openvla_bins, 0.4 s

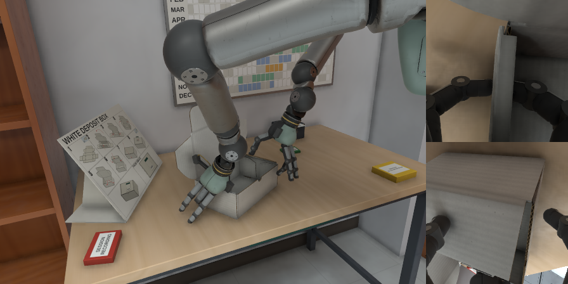R 178 65 994, -41 84 37, 72 54 -44, 96, tips 0 -58 145, 23 103 129, 0 55 147, -23 103 129. L -24 184 926, -33 73 60, 63 -31 72, 4, tips 0 12 127, 23 -78 145, 0 -10 129, -23 -88 140. Base. Camera 511, -6 -94 -35

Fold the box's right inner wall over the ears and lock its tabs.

124 134 128 138 122 114 131 128 140 128 128 124 131 128 109 128 128 123 131 128 128 128 128 128 128 0 128 128 128 128 128 128 128 128 128 128 128 128 128 128 128
